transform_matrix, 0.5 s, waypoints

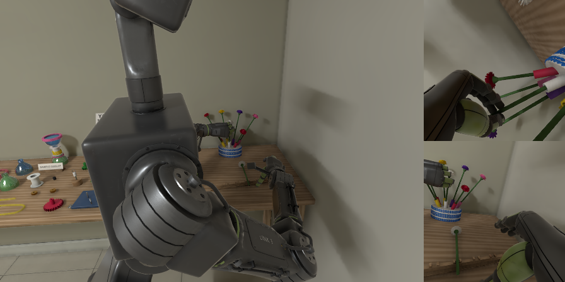R 405 316 116, -11 65 -75, 56 67 49, 96, tips 15 -12 123, 21 106 124, 4 106 125, -13 107 122, -28 104 102. L 365 683 178, 67 74 -6, -74 67 7, 3, tips 15 -37 125, 23 -56 125, 6 -56 126, -10 -41 63, -21 -39 57. Base. Camera 63 -461 637, 16 90 -41, 98 -19 -4
right matrix: -0.819 0.562 -0.113 0.405 0.367 0.665 0.650 0.316 0.440 0.492 -0.751 0.116; gripper: 0.096; thumb: 0.015 -0.012 0.123; index: 0.021 0.106 0.124; middle: 0.004 0.106 0.125; ring: -0.013 0.107 0.122; little: -0.028 0.104 0.102
left matrix: -0.093 -0.739 0.668 0.365 -0.003 0.671 0.742 0.683 -0.996 0.067 -0.065 0.178; gripper: 0.003; thumb: 0.015 -0.037 0.125; index: 0.023 -0.056 0.125; middle: 0.006 -0.056 0.126; ring: -0.010 -0.041 0.063; little: -0.021 -0.039 0.057
base: 0.000 0.000 0.000

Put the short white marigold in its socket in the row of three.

right matrix: -0.820 0.562 -0.112 0.404 0.367 0.665 0.650 0.316 0.440 0.492 -0.751 0.116
left matrix: -0.094 -0.739 0.668 0.366 -0.004 0.671 0.742 0.684 -0.996 0.067 -0.066 0.175; gripper: 0.000; thumb: 0.016 -0.041 0.124; index: 0.024 -0.054 0.125; middle: 0.006 -0.053 0.125; ring: -0.010 -0.041 0.062
